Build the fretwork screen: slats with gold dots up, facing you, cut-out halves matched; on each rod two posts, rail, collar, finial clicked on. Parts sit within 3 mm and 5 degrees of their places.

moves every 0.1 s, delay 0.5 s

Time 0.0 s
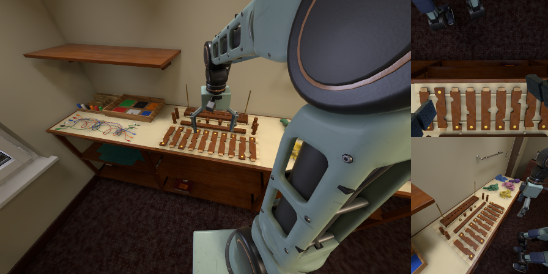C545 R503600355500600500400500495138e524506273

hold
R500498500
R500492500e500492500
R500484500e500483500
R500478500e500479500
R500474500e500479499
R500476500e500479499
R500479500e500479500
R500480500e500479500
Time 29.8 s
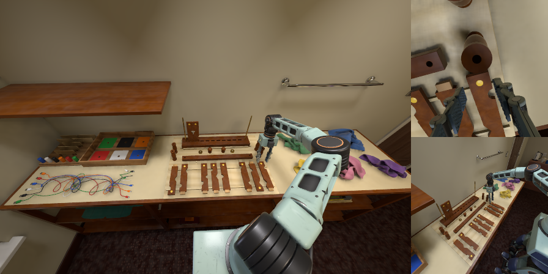C545 R591691385501597477600500503048e595592318

R500508516
R499512514
R499513507
R500514502501500500500
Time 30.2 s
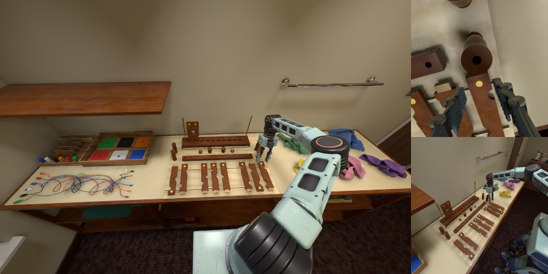C545 R591691385502598478600499503048e595591318

R500513501
R500508500
hold
hold
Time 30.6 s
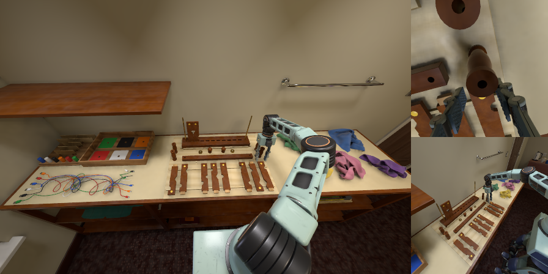C545 R591696390501597477600499503048e590596323

hold
hold
hold
hold
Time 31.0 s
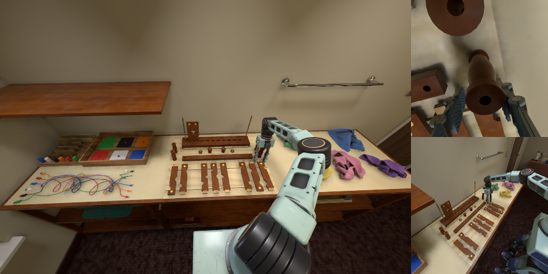C545 R590699390501598478600499503048e590599323

R500500500500500500483
hold
hold
hold
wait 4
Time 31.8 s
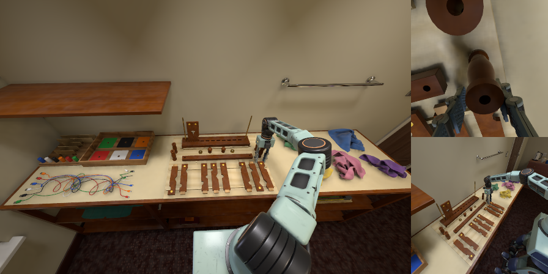C545 R591699390501598478600499503041e590598323

hold
R500492500
R499479500
R490470499503502500500
R477467498507504499500
R465469496510506498500
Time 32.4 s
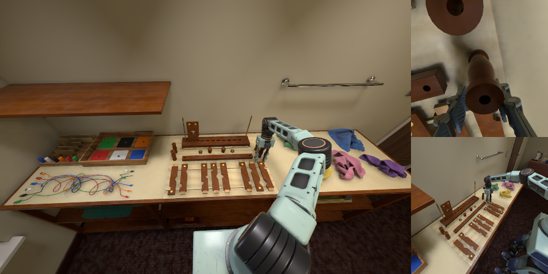C545 R591699390501598478600499503040e590598323

R458471495512507498500e512465479
R456472497513506498500e508468481
R454472498514505498500e502467486
R454471502515505497500e496467491
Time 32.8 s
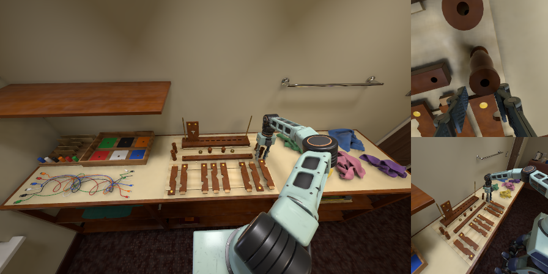C545 R587690390502598482600499501040e594588318

R456469506516503497500
R459468510517501497500
R461467513518500497500
R462465516518499497500e484475501
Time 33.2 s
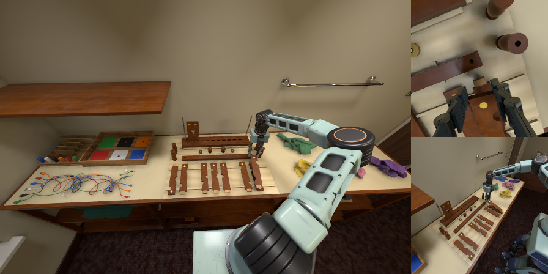C545 R569677389505600502600495491040e597572311

R463465519519498497500e484480503
R463466521519497498500e484484505
R463466521520497498500e484488508
R462469522521496498500e485495512
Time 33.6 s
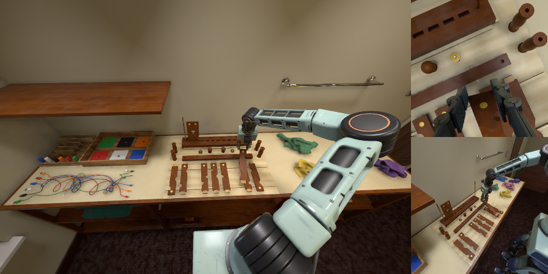C545 R550663392511595528599493486040e591558309

R460474522522495498500e485503517
R456479522523494499500e485513522
R453484522525493501500e486523527
R452491522525493502500e485533532
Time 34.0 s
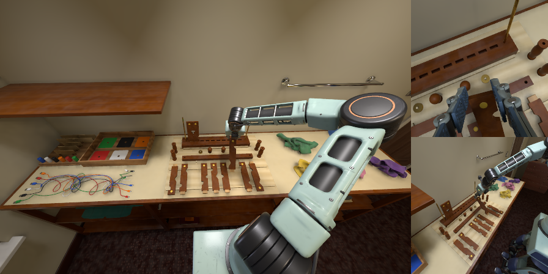C545 R533647400513583554599493488040e584550312

R451497521525493503500
R455504523522493504500
R463510527517494504500
R477513528511496502500
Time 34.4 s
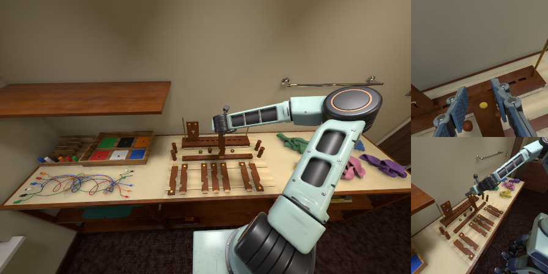C545 R514636410509559580600494493040e577555321

R491511525
R499507517
hold
R502501501500500500500
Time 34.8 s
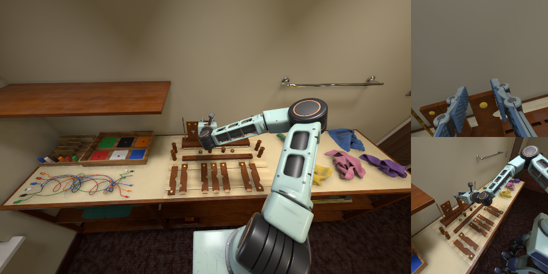C545 R494636420498529596600500502040e568574335

hold
R501500501
R500501501
R499504500
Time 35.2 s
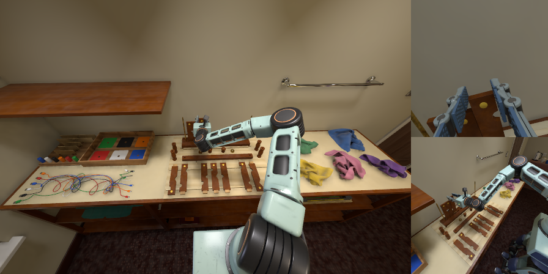C545 R489640429496522597600500504040e565579338

R499506500
R500505501
R500505500
R499506499
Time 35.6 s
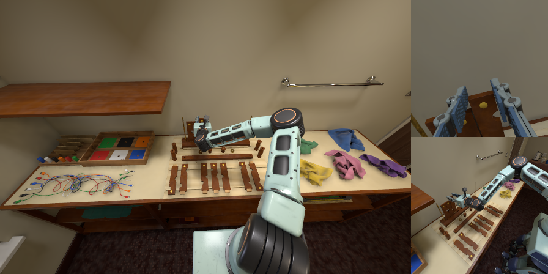C545 R489640429496522597600500504040e565579338

R499506500
R500506500
R500503500
R500501500
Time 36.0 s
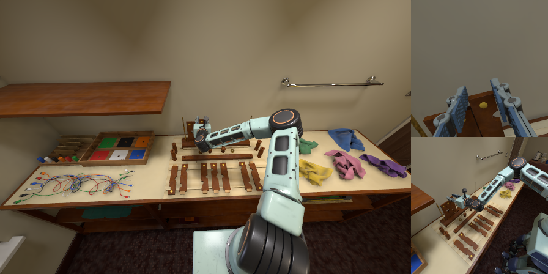C545 R489643429496522597600500504040e564581339

hold
hold
R500500500500500500510
R500500500500500500508
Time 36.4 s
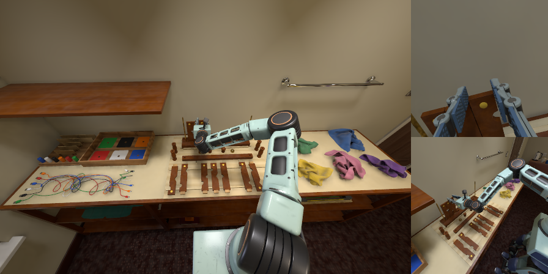C545 R489645429496522597600500504040e564583339

hold
hold
hold
R501498491
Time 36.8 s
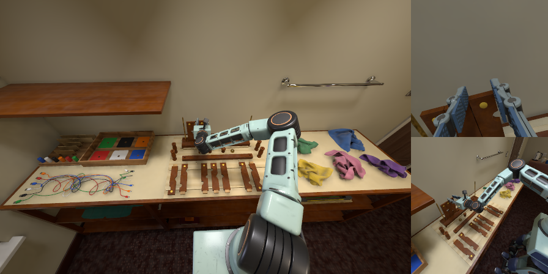C545 R489645429496522597600500504043e564583339

R501495477
R504499469494500500500
R508508468485500499500
R511517473477500498500
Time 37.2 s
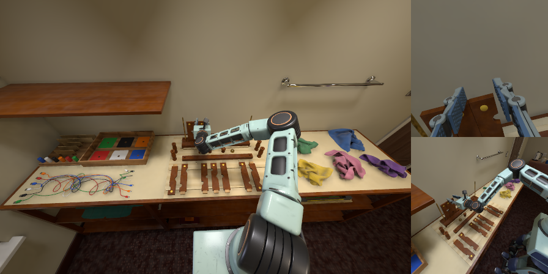C545 R489645429496522597600500504048e564583339

R513525479472500497500
R514530483469500497500
R513531483469500498500
R513531480470500498500
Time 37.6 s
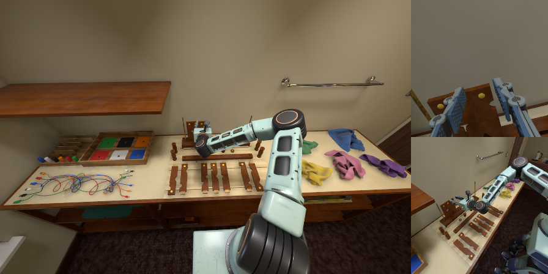C545 R491646417496532595600500504048e568577336

R515533478470501498500e496492499
R515533477469501498500e496504504
R514531476469501498500e496514508
R512528476470501499500e497523510
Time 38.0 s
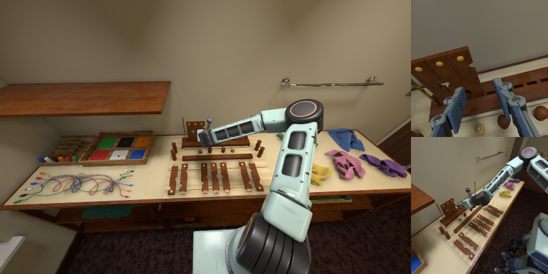C545 R497658409498570572600498505048e570565331

R510524477470501499500e495529512
R510523479471501500500e491534514
R509527479471501501500e487539515
R507528483477500501500e486536513
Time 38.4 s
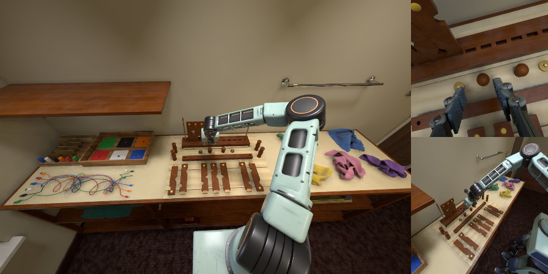C545 R503672399501594534600497504048e569566332

R503526491487500500500e489527508
R502518495495500499500
R501509498
hold
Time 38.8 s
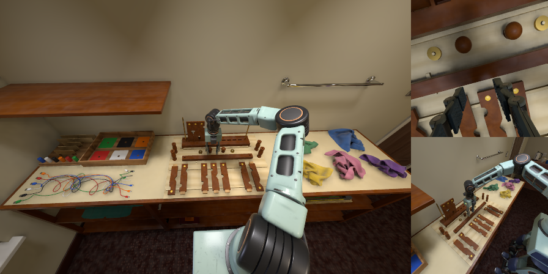C545 R508683390501600490600500503048e565581338

hold
R500509500
R500518499
R500519499
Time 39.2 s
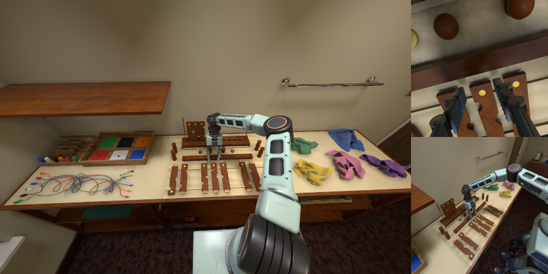C545 R509691387501598478600500503048e562589341

R500514500
R500508500
hold
hold
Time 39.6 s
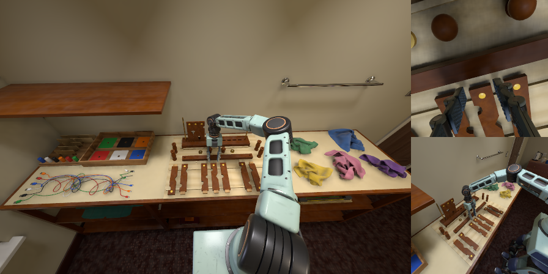C545 R509695387501598478600500503048e561591341

hold
hold
R500500500500500500483
hold
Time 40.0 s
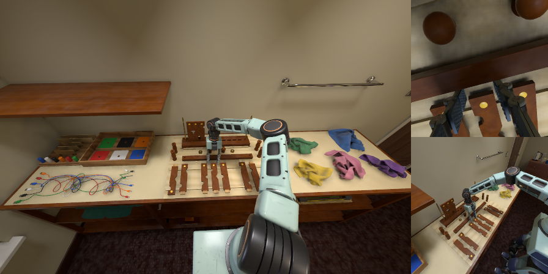C545 R509699387501598479600500504048e561593341

hold
hold
hold
hold
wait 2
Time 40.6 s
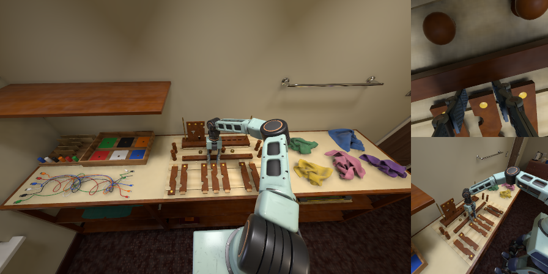C545 R509699387501598479600500504041e561593341

R500498500
R500488500
R500476501501500500500
R497464505509501500500
R494457509518503500500e519458486
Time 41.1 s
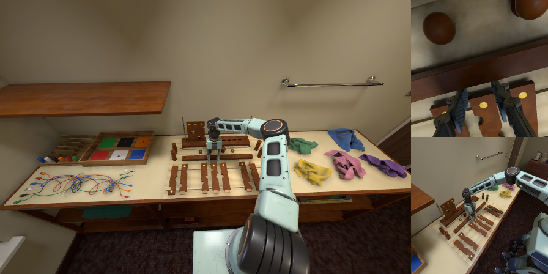C545 R509699387501598479600500504040e561593341

R493454513524503500500e519452481
R493456515527503500500e513452480
R493455517528502501500
R494454517528501501500
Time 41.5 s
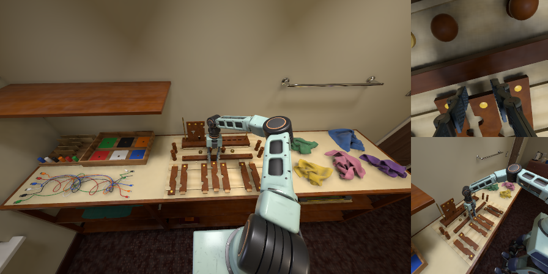C545 R508690388501599485600500503040e563585339

R496454518526500502500e504463478
R496453519526499502500e506472480
R497453520526498502500e508481482
R498455521526498502500e510491487
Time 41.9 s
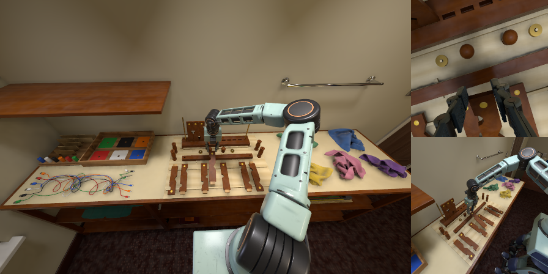C545 R505669395501597526600500498040e570563330

R498462523527498502500e511506496
R498470525529499501500e511521506
R497482526530500500500
R496494527529500499500
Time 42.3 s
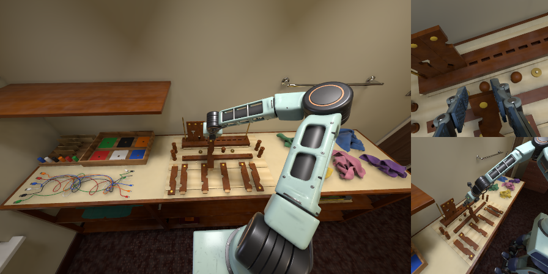C545 R503648403498579562600503500040e572550321

R495506532523500499500
R495514534517500499500
R496514529509500499500
R498511522
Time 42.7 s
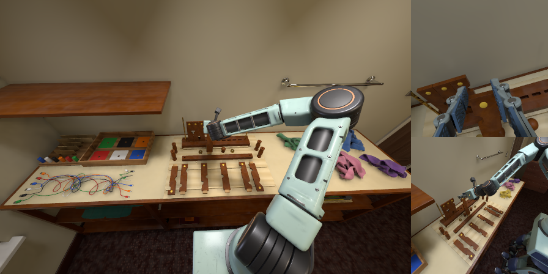C545 R502635413496547588600503503040e576557323

R500505512
hold
hold
hold
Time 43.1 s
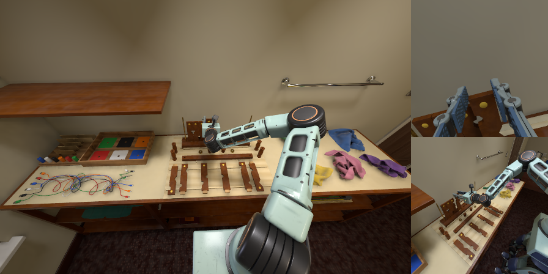C545 R500639426496522597600500504040e573575332

hold
R499503500
R497506500
R498507501
R500505500
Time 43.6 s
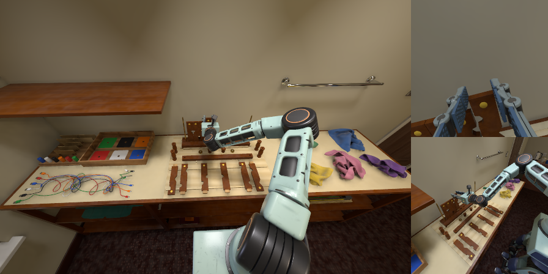C545 R500640429496522597600500504040e572576334

R500505500
R500506500
R500506500
R500505500
R500503500
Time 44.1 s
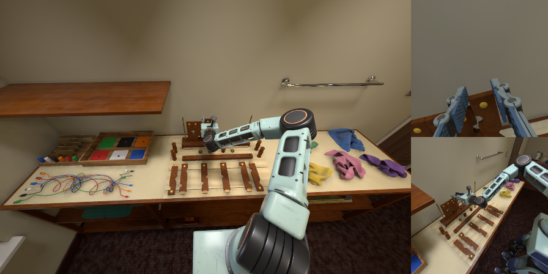C545 R500642429496522597600500504040e571578334

hold
hold
R500500500500500500510
R500500500500500500508
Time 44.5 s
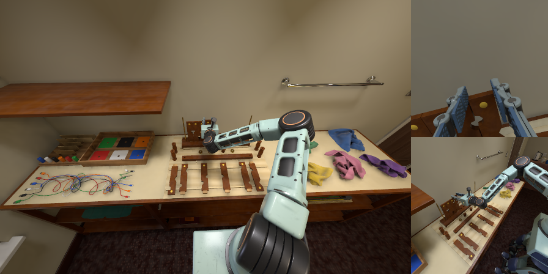C545 R500645429496522597600500504040e571580335

hold
hold
R500498491
R501495476
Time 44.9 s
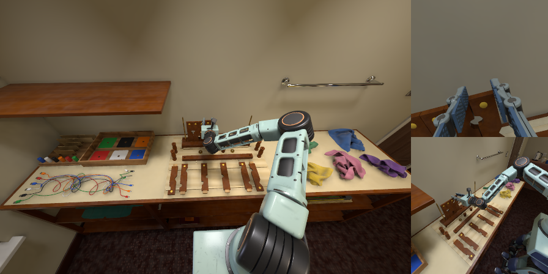C545 R500645429496522597600500504041e571580335

R497496464499499494500
R489502458495498484500
R481508458492497477500
R477512460490495473500
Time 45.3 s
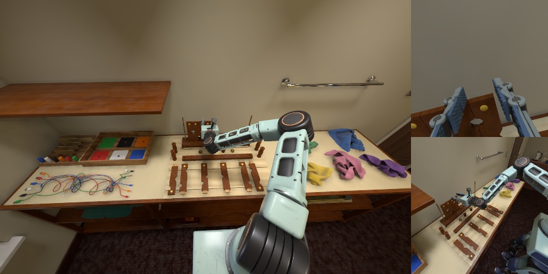C545 R500645428496522597600500504048e571580335

R477515463489494471500
R477516464488493471500
R476516464487491471500
R476515464486489472500
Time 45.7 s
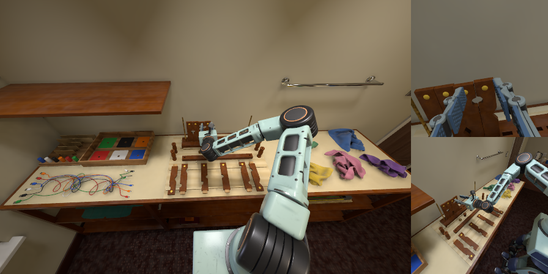C545 R495645410498529596598481508048e567572335

R476515465486488473500
R477515465486487475500
R478514466485486477500
R479514466484485477500e474490497
